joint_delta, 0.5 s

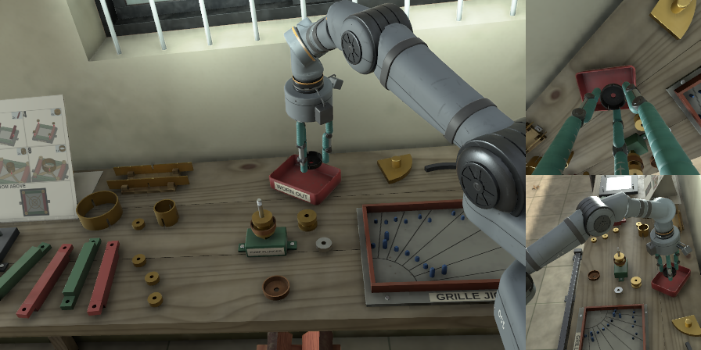R joints 62 -3 67 51 -18 66 -168, 404 -594 907, 5 -8 -100, -100 -2 -5, 50. Torso joints 822. Camera 349 396 1626, 14 -79 -60, -99 -7 -13

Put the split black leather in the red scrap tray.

R500503522495508470513496
